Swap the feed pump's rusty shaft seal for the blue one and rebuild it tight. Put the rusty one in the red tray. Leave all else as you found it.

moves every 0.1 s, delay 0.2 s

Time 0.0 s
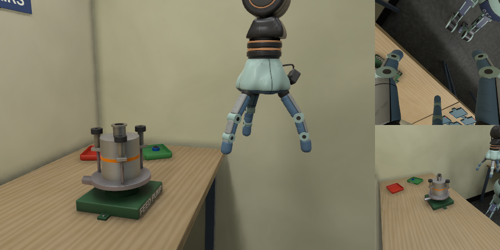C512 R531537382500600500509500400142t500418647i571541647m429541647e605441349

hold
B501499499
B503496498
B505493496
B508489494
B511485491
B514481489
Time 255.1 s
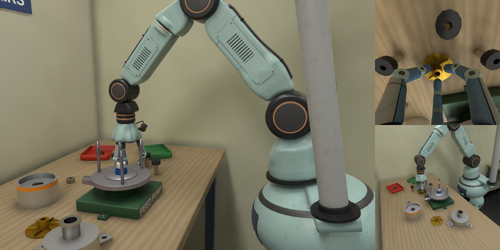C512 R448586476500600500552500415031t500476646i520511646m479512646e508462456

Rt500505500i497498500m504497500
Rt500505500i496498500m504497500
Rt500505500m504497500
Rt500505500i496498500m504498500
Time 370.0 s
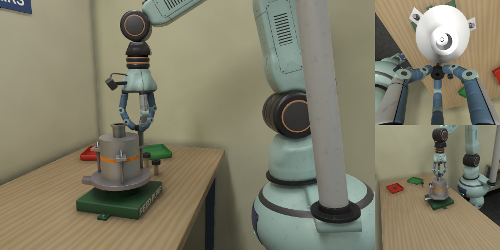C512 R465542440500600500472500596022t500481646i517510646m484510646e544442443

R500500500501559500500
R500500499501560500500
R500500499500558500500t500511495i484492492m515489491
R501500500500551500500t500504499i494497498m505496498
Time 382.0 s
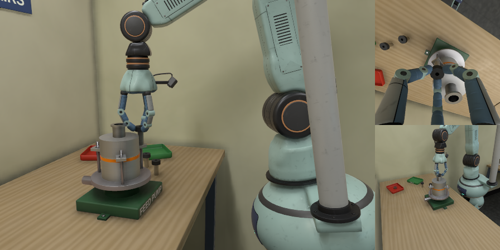C512 R465543440500600500459500409022t500480646i517510646m485509646e544442443

R501500500500554500500
R501499499500553499500
R501500499500553499500
R501500499500553500500
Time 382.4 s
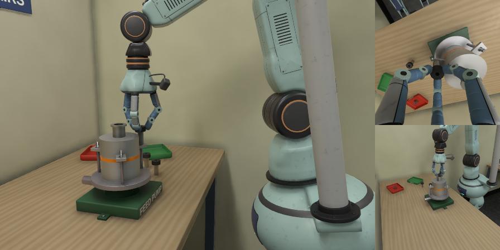C512 R465543440500600500406500467022t500480646i517510646m485509646e544442443

R501499499500553500500
R501500499500547500500
R501500499500539500500
R501499498500524500500
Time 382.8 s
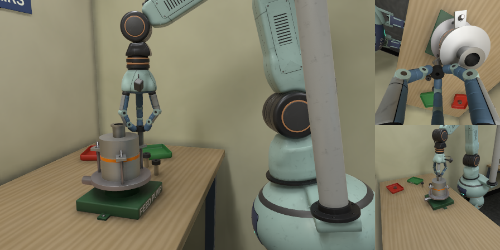C512 R465543440500600500410500543022t500480646i517510646m485510646e544442443

R501499498500511500500t500511495i485491492m514489491
Rt500504499i495497498m505496498
Rt500499500i501500500m499500500
R500500499t500497500i502501500m498501500
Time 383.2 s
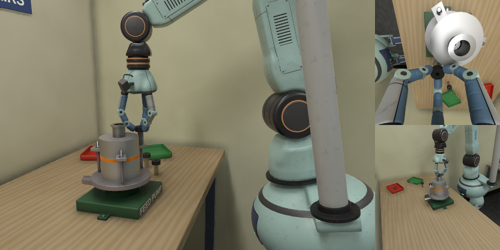C512 R466543440500600500428500569023t500480646i518510646m485510646e545442443

Rt500496500i502501500m498501500
hold
Rt500499500
Rt500501500
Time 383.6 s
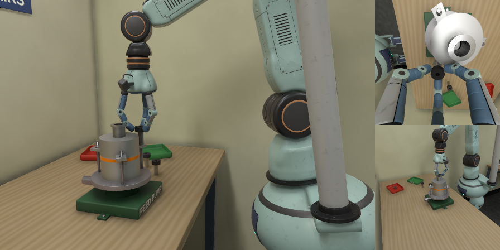C512 R466543440500600500427500569029t500477646i520512646m482512647e544442443

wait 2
R500495500
R500489500t500498500i502501500m498500500
R500484500500497500500
R500482502500492500500t500498500m496502500
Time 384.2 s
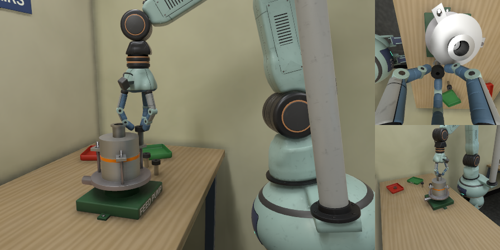C512 R466541440500600500427500569030t500477646i521512646m482512647e545442443

R500488506500482500500t500498500m497501500
R499495511500470500500i501500500m497501500
R499499517500459499500
R498500521500452499500
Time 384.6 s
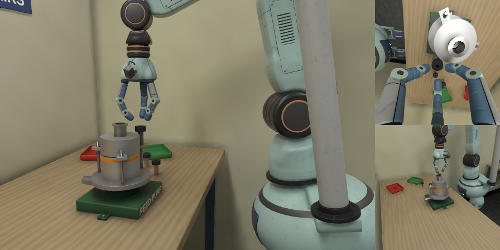C512 R465535442499600500415500553035t500475646i522513647m478513647e548441443

R498500523500450500500t500499501
R498500524500449501500
R498500523500450500500
R498500523500450500500
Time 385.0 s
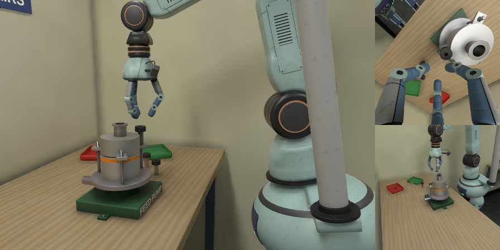C512 R465535451500600500401500484037t500473647i523513647m477514647e546442443

R498501523500450500500
R498500523501449500500
R498500523501448500500
R498500522500450500500
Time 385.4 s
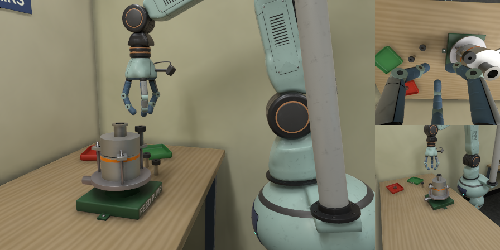C512 R464535461500600499440500420037t500473647i523513647m477514647e544442444

R498502523500450500500
R498506523500449501500
R499517523500450500500
R498527523500453500500
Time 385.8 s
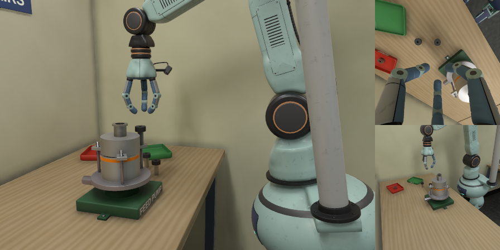C512 R463536472500600500513500401037t500473647i523513647m477514647e541443445

R498535523500463500500
R498540523501475501500
R498540523
R498538523500500500500
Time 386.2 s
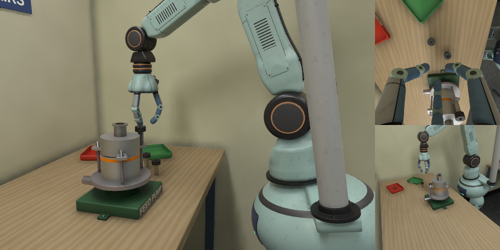C512 R462549482501600499568499427037t500473647i523513647m477514647e534446449

R499531520500504500500
R499523517501505501500
R500513510501504501500
R500506505
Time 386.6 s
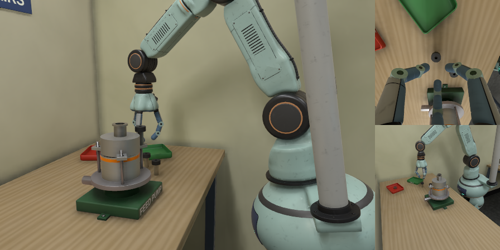C512 R461564491500600499569500428037t500473647i523513647m477514647e524451456

hold
hold
hold
hold
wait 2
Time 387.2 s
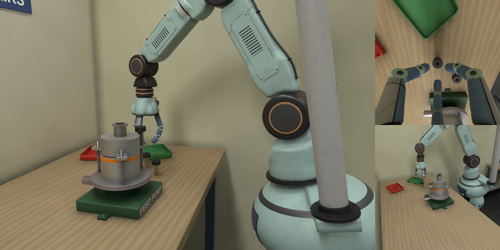C512 R461567493500600500568500426037t500473647i523513647m477514647e522452458

hold
R500505500
R500510500
R499518500
R500524500
R500524500
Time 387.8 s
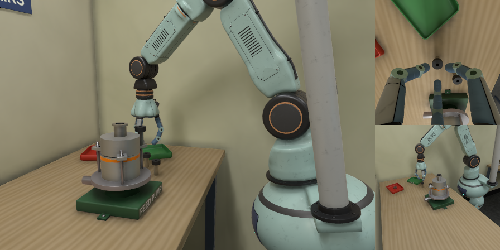C512 R461569493500600500568500426037t500473647i523513647m477514647e521453458

R500519500
R500511500
R500505500
hold
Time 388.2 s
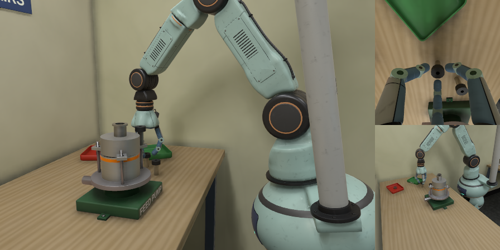C512 R461578493500600500568500426037t500473647i523513647m477514647e517456461

hold
R500500500t500506500i496498500m505497500
hold
Rt500506500i496498500m505497500
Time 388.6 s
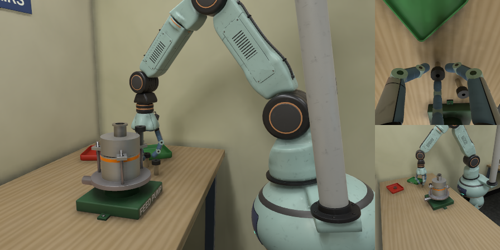C512 R461580493500600500568500426037t500473647i523513647m477514647e516457461

Rt500506500i496498500m505497500
Rt500506500i496498500m505497500
Rt500504498i497498498m504497498
Rt500509495i489493494m512493493
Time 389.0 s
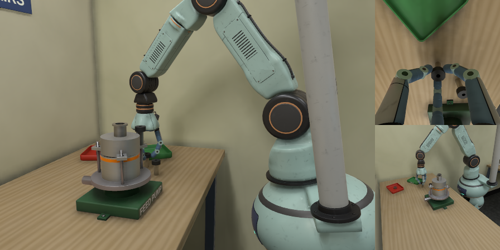C512 R461580493500600500568500426025t500480648i519511647m482511648e516457461

Rt500515492i482489489m519489488
Rt500517491i480488488m521488487
Rt500516492m520488488
Ri480489489
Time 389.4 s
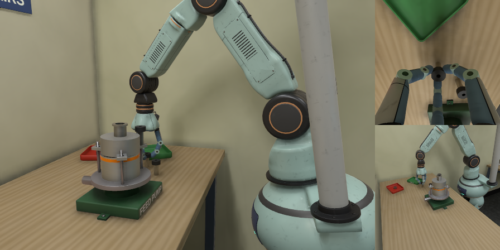C512 R461580493500600500568500426022t500482646i518510646m484510646e516457461

hold
hold
R500497500
R500493500
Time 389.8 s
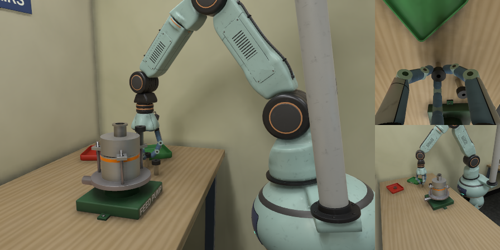C512 R461580493500600500568500426022t500482646i518511646m484509646e516457461

R500484500
R500475499
R500469496500499500500
R500466491500496500500i480488489m520490489
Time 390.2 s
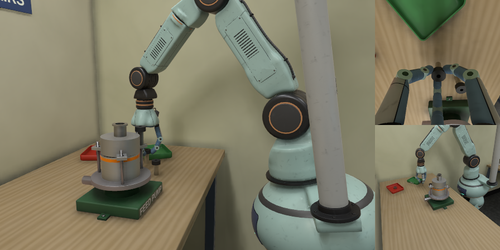C512 R461575493499600500568501426022t500482646i518511646m484509646e518456460

R499466482500492499500
R498465471500489499500
R498466463500487500500
R499466458499485500500
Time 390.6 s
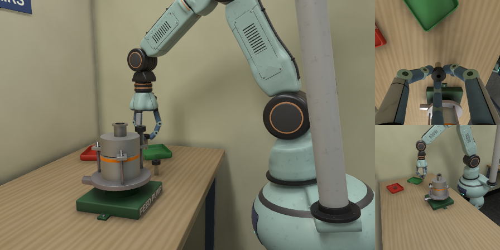C512 R461560487500600500574500432022t500482646i518510646m484510646e525450455

R499466457499484500500
R498466458499485500500
R498465457499484499500
R498466457499484499500
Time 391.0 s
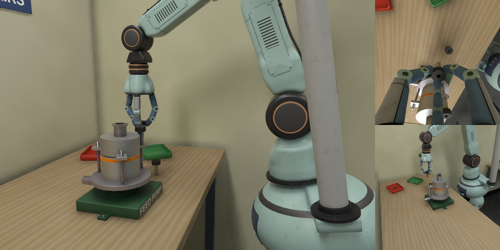C512 R460545469499600501587501450022t500482646i518510646m484510646e535445447

R498468457499484500500
R498471457499484500500
R498478456499484500500
R497486457500485500500
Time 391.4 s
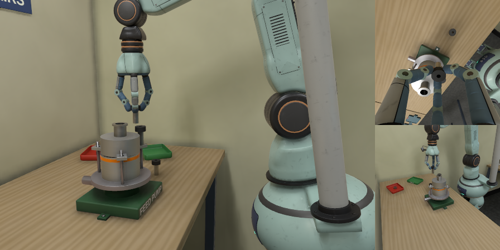C512 R460530450500600500596500473022t500482646i518510646m484510646e543443444

R497493458500485500500m521490489
R498498457499484499500
R498500458499485499500
R498502460499486500500
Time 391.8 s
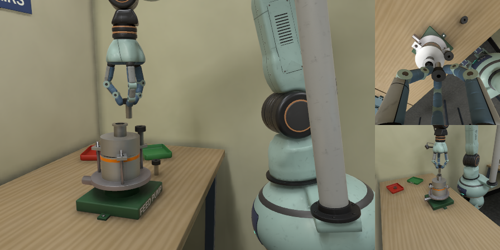C512 R459525431500600501600500496022t500482646i518510646m484510646e544442443

R499507468499489500500
R499512477499492500500
R499518487499495500500
R500521495
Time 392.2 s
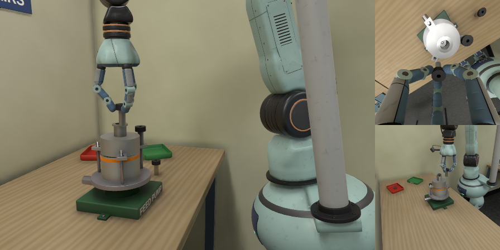C512 R459527415500600501599500516022t500482646i518510646m484510646e540443441

R500519499
R500514500
R500508500
R500504500
